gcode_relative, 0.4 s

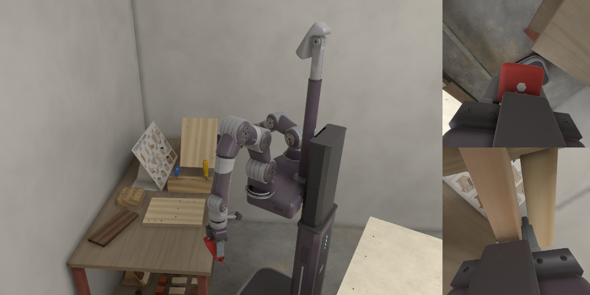R 724 -280 927, 89 45 -2, 22 -40 89, 22. L 89 469 929, 0 1 -100, 77 -64 0, 46. Base. Camera -517 1320 1908, 51 -73 -45, -82 -57 0

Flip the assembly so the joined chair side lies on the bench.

T1 G91 G1 X-3.0 Y5.4 Z9.0 A-17.0 B-8.5 C1.3 S0.0
T2 G91 G1 X0.0 Y0.0 Z0.0 A0.0 B0.0 C0.0 S35.8
